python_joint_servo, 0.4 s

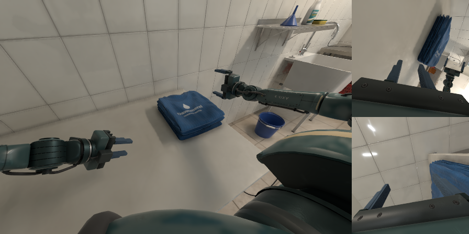R joints 67 88 -84 92 -70 -9 69, 569 -536 1005, 99 1 -15, -15 0 -99, 110. L joints 111 31 -132 115 -130 7 -42, 442 -10 914, 26 -72 -64, 21 -61 77, 41. Torso joints 360. Base. Head -28 40. Camera 104 -40 1298, 68 -36 -64, -47 -88 0
right.servo_j([1.169, 1.543, -1.472, 1.611, -1.220, -0.160, 1.208])
right.gripper.move(0.110)
left.servo_j([1.933, 0.534, -2.309, 2.011, -2.269, 0.116, -0.731])
left.gripper.move(0.041)
torso.move(0.360)
base.move(0.000, 0.000, 0.000)
head.move(-0.489, 0.698)

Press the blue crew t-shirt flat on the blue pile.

right.servo_j([1.158, 1.428, -1.447, 1.501, -1.226, -0.166, 1.199])
